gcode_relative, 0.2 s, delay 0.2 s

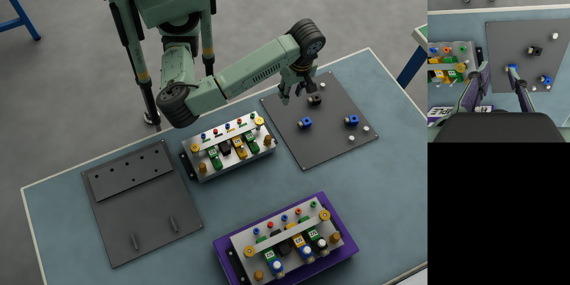R 571 216 150, 0 0 -100, 4 100 0, 38. Base. Camera 1079 -246 1149, -41 17 -90, 41 91 -2

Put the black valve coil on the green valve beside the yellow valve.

G91 G1 X-4.3 Y39.4 Z-22.3 A-0.1 B-0.1 C23.2 S37.9
